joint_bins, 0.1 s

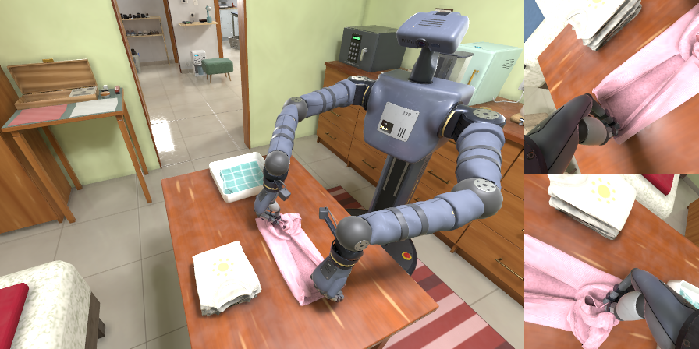R joints 88 8 -97 50 85 -80 69, 646 -42 44, -43 20 -88, 80 -37 -47, 0, tips 13 40 125, 22 48 125, 2 49 126, -12 47 122, -28 49 109. L joints 83 25 -87 50 84 -78 11, 658 219 32, -47 11 -88, -85 21 48, 0, tips 13 -43 124, 21 -49 125, 6 -52 126, -13 -47 121, -28 -49 110. Torso joints 570. Base. Camera 1035 407 679, -47 -65 -60, -81 59 0

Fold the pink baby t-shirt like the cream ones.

128 126 129 123 129 126 127 0 128 128 128 128 128 128 128 128 128 128 128 128 128 128 128 128 128 128 128 128 128 128 0 128 128 128 128 128 128 128 128 128 128 128 128 128 128 128 128 128 128 128
